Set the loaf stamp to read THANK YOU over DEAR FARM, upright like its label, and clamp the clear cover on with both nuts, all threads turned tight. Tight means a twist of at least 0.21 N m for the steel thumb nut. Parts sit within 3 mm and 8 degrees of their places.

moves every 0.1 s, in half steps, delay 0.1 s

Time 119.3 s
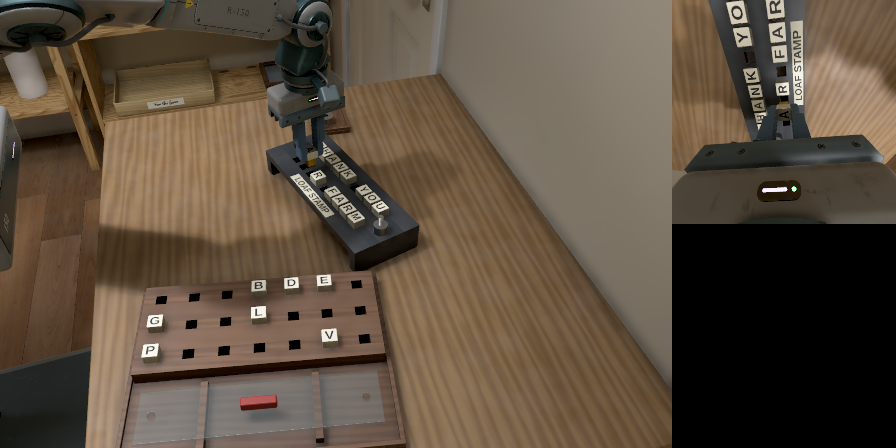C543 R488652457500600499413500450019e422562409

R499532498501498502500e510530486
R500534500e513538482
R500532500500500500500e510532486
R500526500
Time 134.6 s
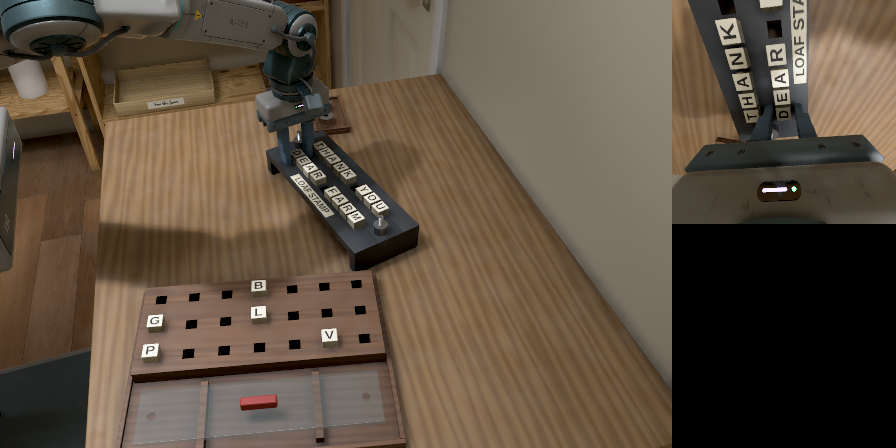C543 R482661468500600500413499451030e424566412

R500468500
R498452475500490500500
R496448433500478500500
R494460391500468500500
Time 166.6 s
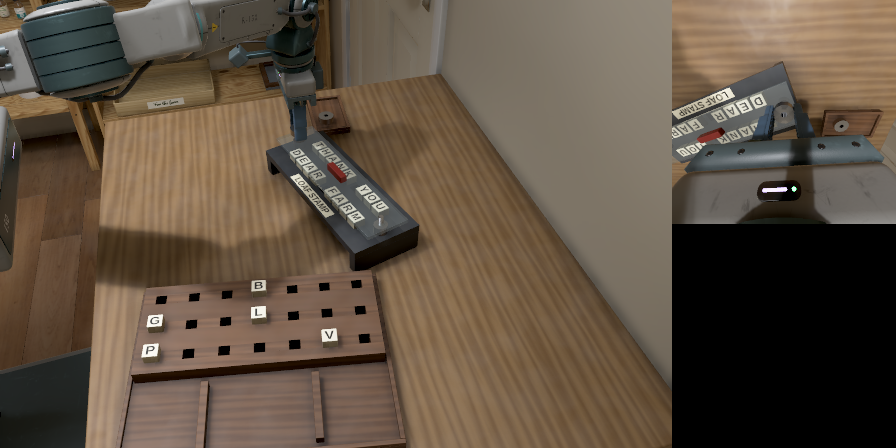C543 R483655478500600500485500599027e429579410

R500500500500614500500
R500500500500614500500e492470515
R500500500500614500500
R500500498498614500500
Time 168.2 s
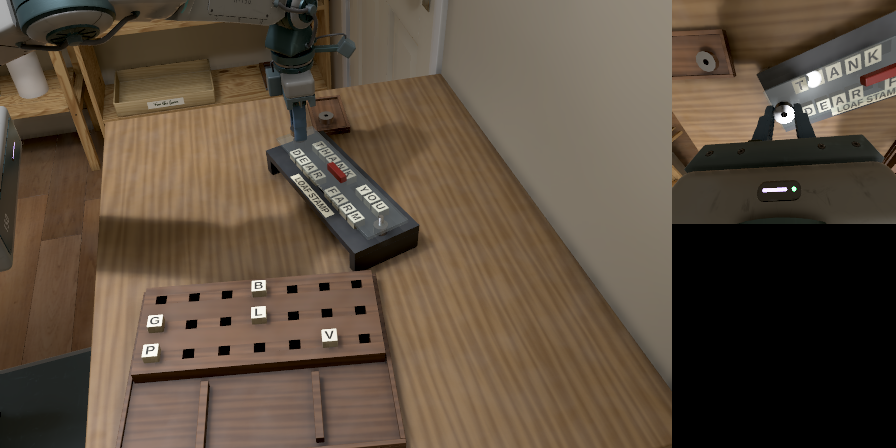C543 R483655478500600500501500400027e425566418

R499500498500614500500e500500500
R500500498500614500500e502504499
R500500498500616502500e501500502
R500498500500616500500e502502499
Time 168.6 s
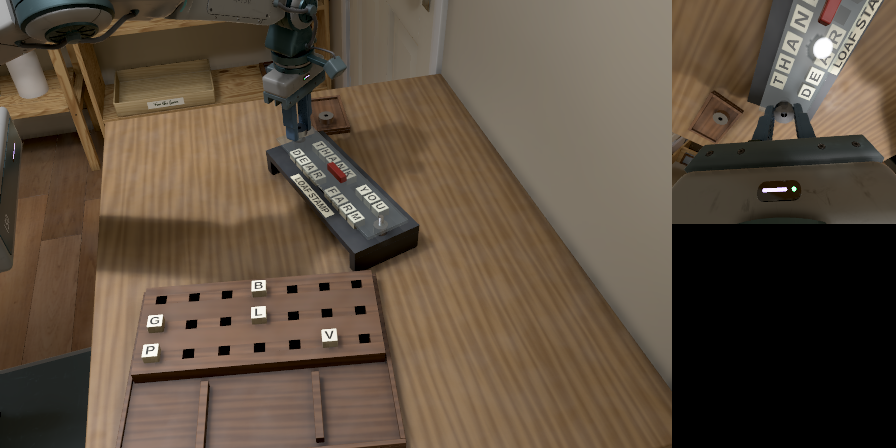C543 R483655478500600500429500429027e425566418

R500498500498614500500
R498498500498614500500
R499500498498614500500
R499500498500614500500
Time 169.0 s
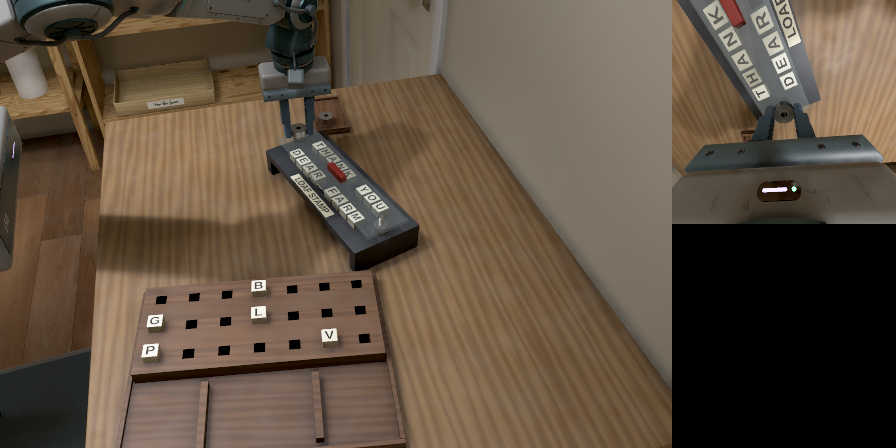C543 R483655478500600500400500492027e425564419

R499498498500590500500
R500498498500548500500
hold
hold
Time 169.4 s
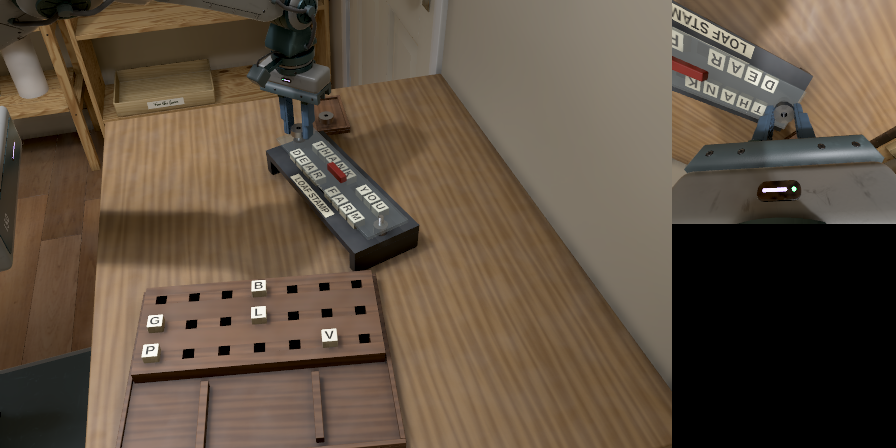C543 R483655478500600500414500550027e424560423

R500498498500500502511
hold
hold
R498502501
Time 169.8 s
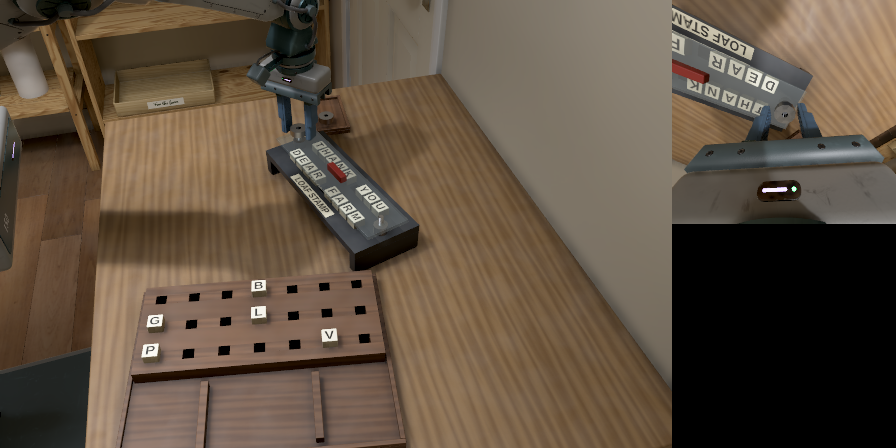C543 R483655477500600500414500551038e424561423

R498502501500492500500
R498500501500456500500
R500500500500416500500
R500500500500394500500
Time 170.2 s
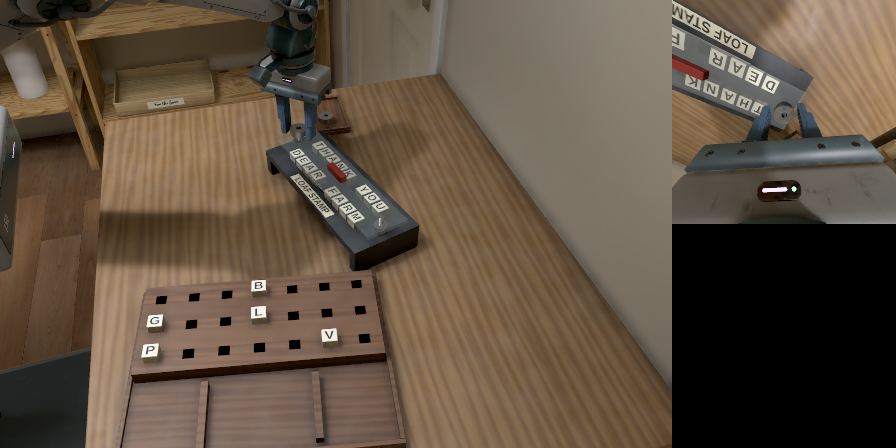C543 R483655478500600500406500533038e424562421

R502500500500388500500
R500500500500388500500
R500500500502388500500
R500500500502388500500
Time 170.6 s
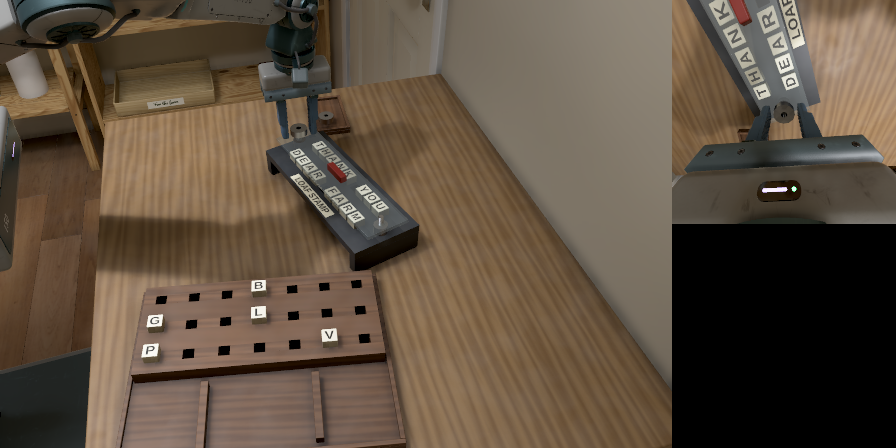C543 R483655478500600499410500457038e426567416

R500500500500388500500
R500500500500388500500
R500500500500388500500
R500500500500388500500
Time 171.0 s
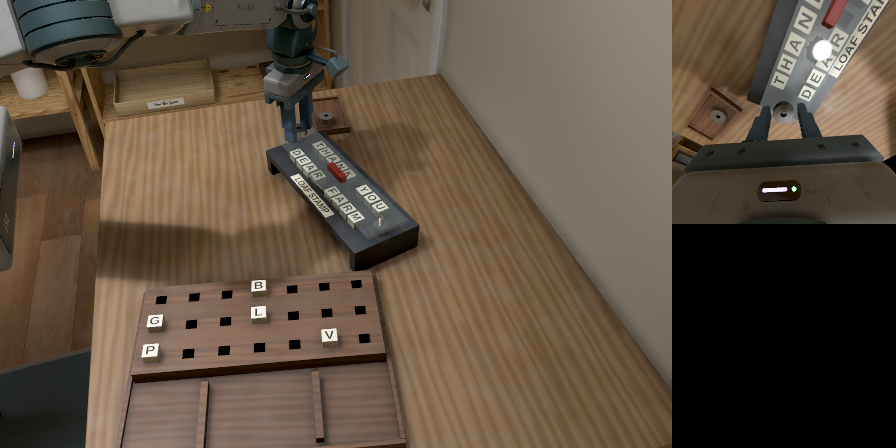C543 R483655478500600500466500406038e428573413

R500500502500388500500
R500500500500388500500
R500500500500388500500
R500500500500388500500
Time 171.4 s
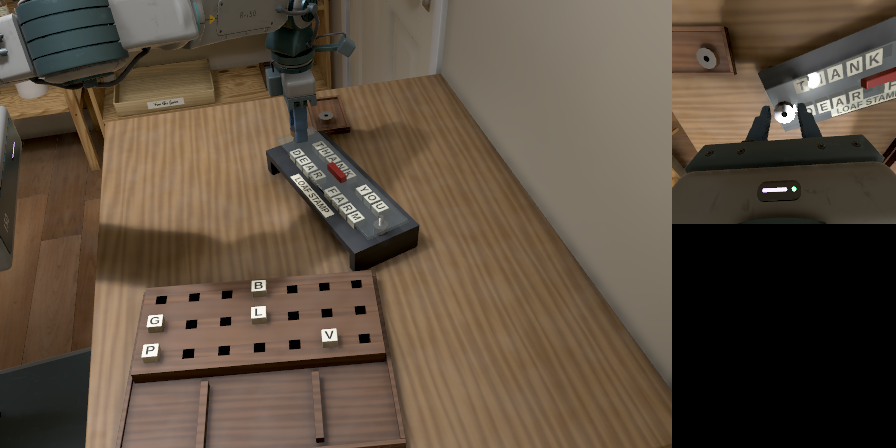C543 R483655478500600500534500406038e428576411

R500500502500388500500
R500500500500388500500e501508496
R500500498500388500500
R500500500500388500500
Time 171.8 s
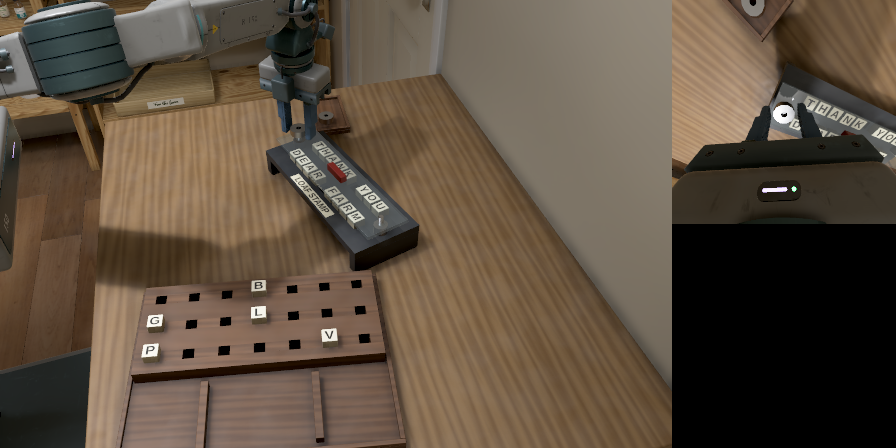C543 R483655478500600500590500457038e429580410

R500500500500388500500e500496502
R500500500500388500500
R500498500500388500500
R500502500500388500500e500496502
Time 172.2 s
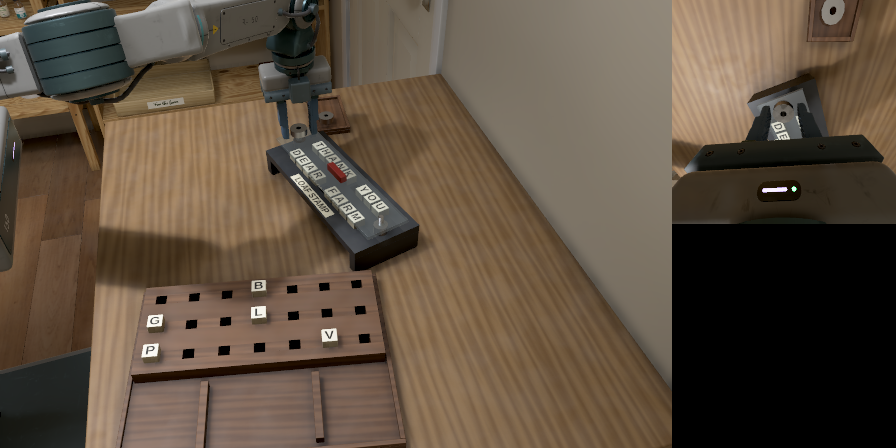C543 R483655478500600500590500543038e429581409

R500500498500388500500
R498498500500386500500
R498502500500388500500e500496502
R502500500500388500500
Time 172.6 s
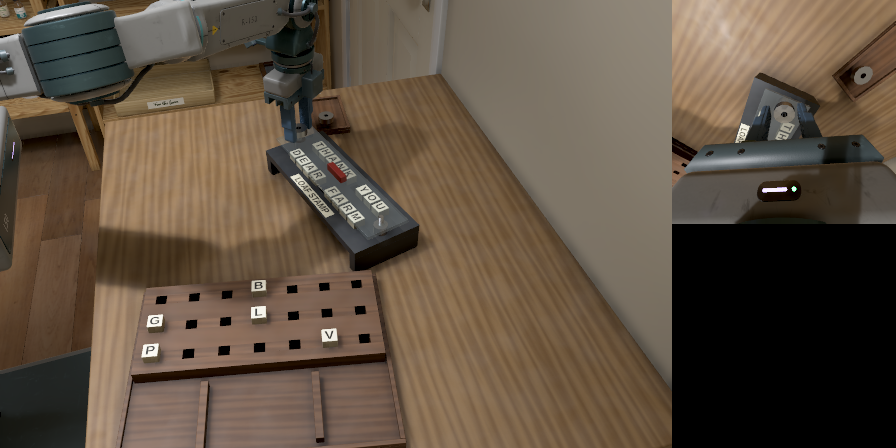C543 R482655478500600500543500590038e429581409

R500498502500394500500
R500500500500430500500
hold
R500500500
